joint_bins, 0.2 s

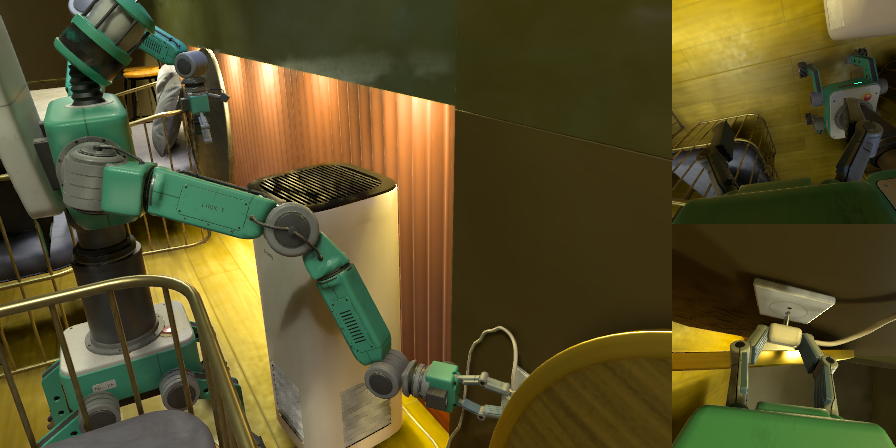R joints 75 22 -14 53 -144 -62 93, 593 -740 485, 63 -77 1, 0 1 100, 39. L joints 170 37 20 133 -46 -60 45, 330 305 801, 0 0 -100, 0 -100 0, 116. Torso joints 33. Base. Camera 44 -1335 1156, 36 85 -38, 91 -42 -6

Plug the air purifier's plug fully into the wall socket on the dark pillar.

126 128 129 123 130 131 125 65 128 128 128 128 128 128 128 255 128 128 128 128
